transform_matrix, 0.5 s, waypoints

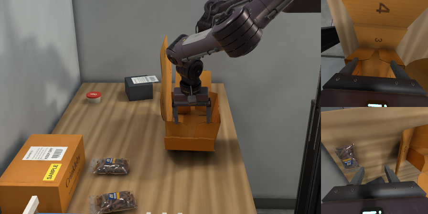R 357 -438 897, 27 19 -95, 4 98 20, 60. L 373 43 896, -6 -21 -98, 100 -6 -5, 97. Base. Camera 408 1242 1501, 5 -90 -42, -100 -5 -2
right matrix: -0.962 0.042 0.268 0.357 0.095 0.978 0.185 -0.438 -0.254 0.204 -0.945 0.897; gripper: 0.060
left matrix: 0.047 0.997 -0.062 0.373 0.977 -0.059 -0.207 0.043 -0.210 -0.051 -0.976 0.896; gripper: 0.097
base: 0.000 0.000 0.000

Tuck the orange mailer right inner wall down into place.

right matrix: -0.962 0.048 0.267 0.357 0.100 0.977 0.187 -0.372 -0.252 0.207 -0.945 0.917; gripper: 0.091
left matrix: 0.041 0.996 -0.074 0.371 0.978 -0.055 -0.201 0.044 -0.204 -0.064 -0.977 0.889
